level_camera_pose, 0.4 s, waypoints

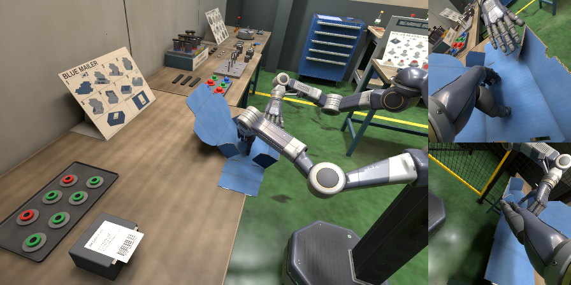R 333 622 958, -5 99 -14, -29 -15 -95, 30, tips 55 104 75, 26 144 96, 5 154 102, -18 145 97, -40 123 85. L 194 613 794, 5 100 1, -14 2 -99, 72, tips 15 -4 124, 21 -91 126, 4 -90 125, -12 -92 121, -27 -91 108. Base. Camera 1481, 5 61 79, 100 -8 0
R583655489495599486471485405030t500500500i500500500m500500500r500500500l500500500 L549653449505600501486502401072t500500500i500500500m500500500r500500500l500500500 B500500500

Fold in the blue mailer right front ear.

R584658488495599484473483405030i501499502m499500500l500501500 L549658448507600499486500401078t500499501m498487501l500498499
